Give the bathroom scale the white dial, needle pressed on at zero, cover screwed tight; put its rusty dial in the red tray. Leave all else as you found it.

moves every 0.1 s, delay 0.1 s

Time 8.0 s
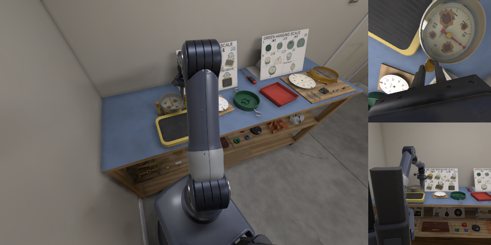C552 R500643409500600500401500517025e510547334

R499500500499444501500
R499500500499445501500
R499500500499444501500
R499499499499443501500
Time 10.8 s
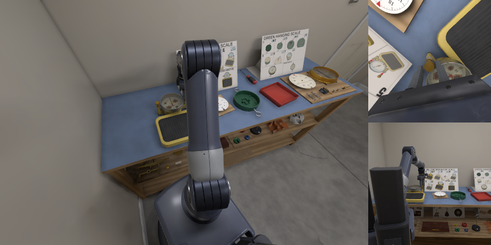C552 R500643409500600500478500403033e510547334

R501499500501556499500
R500499500500555499500
R500499499501555500500
R501500499501555500500
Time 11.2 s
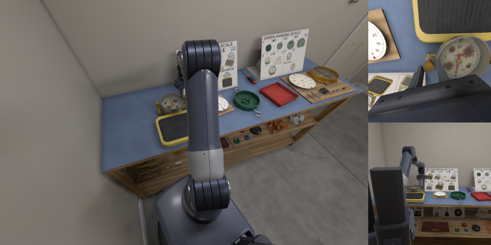C552 R500643409500600500408500462033e510547334

R501499499501555500500
R500499499500556499500
R500499499500555499500
R500500499501555500500
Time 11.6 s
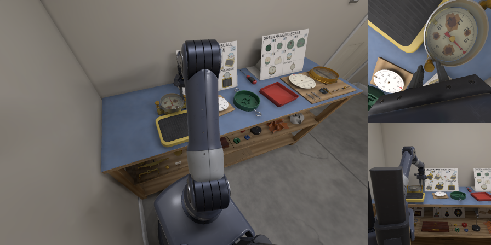C552 R500643409500600500406500533033e510547334

R501500499501556500500
R501499499501556499500
R500499500501555499500
R500499500501551500500
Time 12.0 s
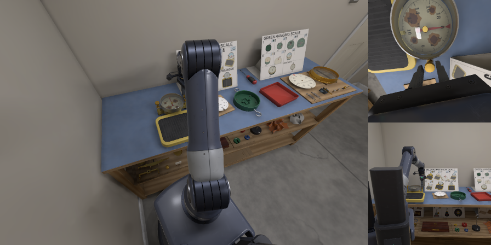C552 R500643409500600500462500592033e510547334

R500499499500531500500
R500499499500511500500
hold
R501500499500500500487
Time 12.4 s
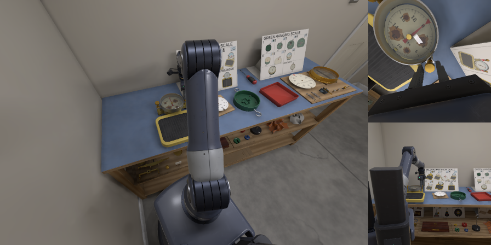C552 R500643409500600500500500600033e510547334

hold
hold
R500499499
R500499499500496500500
R500499499500477500493
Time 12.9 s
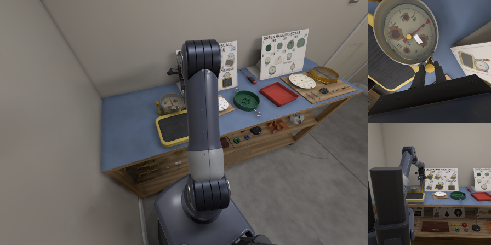C552 R500643409500600500500500600025e510547334

R500499499500456501504
R500499500499446501500
R500499500499445501500
R500499500500445501500
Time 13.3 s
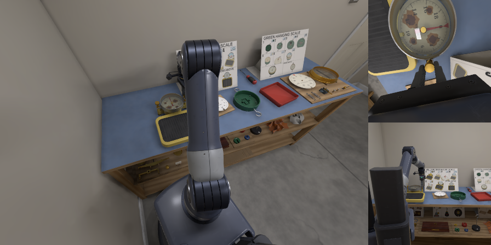C552 R500643409500600500439500579025e510547334

R500499500500444501500
R500499500500444501500
R499499500500445501500
R499499500500446501500
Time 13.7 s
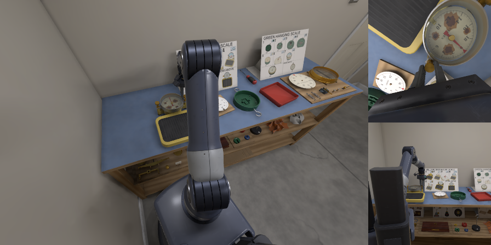C552 R500643409500600500400500507025e510547334

R499499500499445501500
R499499500499444501500
R499499500500444501500
R498499500500444501500
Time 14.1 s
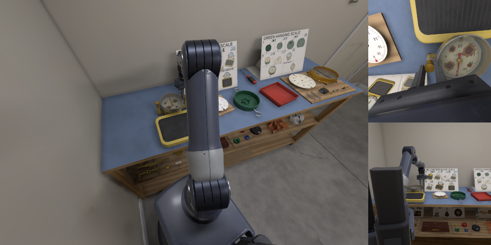C552 R500643409501600500421500439025e510547334

R498499500499445501500
R498499500499445501500
R498499500499446501500
R498499499499444501500
